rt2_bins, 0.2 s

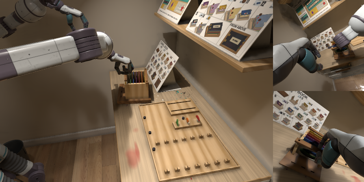R 801 182 174, 7 -3 -100, 90 -43 7, 4, tips 24 40 133, 28 73 135, 9 55 79. L 588 393 463, 11 -1 -99, -99 11 -11, 30, tips 21 -33 153, 30 -83 155, 6 -83 155. Base. Camera 408 -855 746, 34 77 -54, 90 -44 -5

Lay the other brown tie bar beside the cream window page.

0 129 128 126 130 130 119 255 128 128 128 128 128 128 128 128 128 128 128 128 128 128 128 191 128 128 128 128 128 128 128 128 128 128 128 128
